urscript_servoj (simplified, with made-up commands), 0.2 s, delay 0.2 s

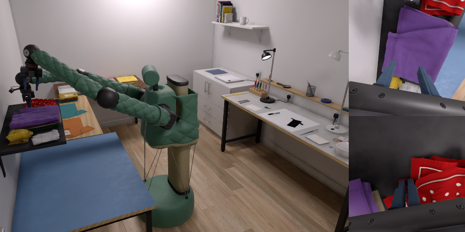R joints 115 19 -98 63 107 -103 44, 935 -75 374, 0 -7 -100, 0 -100 7, 7. L joints 124 24 -90 64 104 -106 -48, 886 138 572, 21 0 -98, -98 0 -21, 48. Torso joints 481. Base. Camera 754 1901 1065, -37 -84 -40, -91 41 0
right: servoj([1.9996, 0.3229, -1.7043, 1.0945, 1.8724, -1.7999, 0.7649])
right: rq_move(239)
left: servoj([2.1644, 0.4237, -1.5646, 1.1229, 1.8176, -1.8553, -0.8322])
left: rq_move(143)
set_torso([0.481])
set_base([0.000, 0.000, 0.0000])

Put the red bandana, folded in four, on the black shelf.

right: servoj([2.0124, 0.3200, -1.6932, 1.0897, 1.8757, -1.8203, 0.7674])
right: rq_move(243)
left: servoj([2.1651, 0.4241, -1.5643, 1.1238, 1.8179, -1.8556, -0.8315])
set_base([0.000, 0.000, 0.0004])
